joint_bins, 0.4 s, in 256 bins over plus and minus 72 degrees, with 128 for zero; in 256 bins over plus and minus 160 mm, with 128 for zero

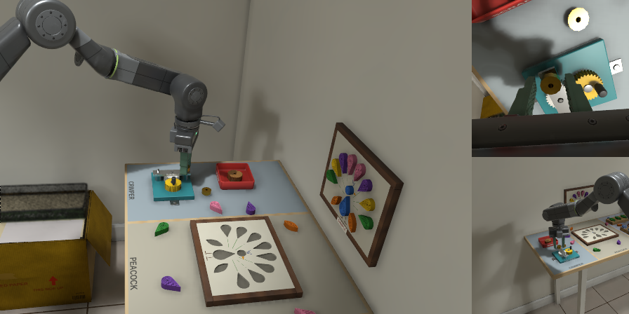R joints -38 62 49 0 69 -139, 633 362 56, 0 -1 -100, -4 -100 1, 37. Torso joints 410. Camera 771 -696 680, 0 88 -48, 99 5 10

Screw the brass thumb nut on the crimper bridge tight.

128 128 128 128 128 116 31 128
